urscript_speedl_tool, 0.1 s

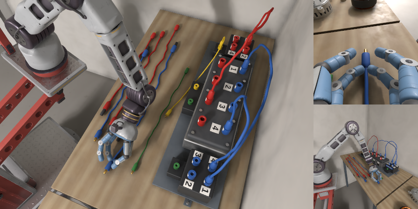R -151 818 290, -41 54 -73, -86 3 50, 33, tips 18 -24 147, 18 24 147, -18 10 144, -18 -10 144. Base. Camera 852, 0 85 53, 100 -1 0

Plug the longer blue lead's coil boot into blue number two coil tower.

speedl(in_tool([0.093, -0.004, -0.053, 0.16, -0.46, 0.35]), a=5)
rq_move(189)
set_thumb([0.000, 0.000, 0.000])
set_index([0.000, 0.000, 0.000])
set_middle([0.000, 0.000, 0.000])
set_ring([0.000, 0.000, 0.000])
set_base([0.000, 0.000, 0.00])
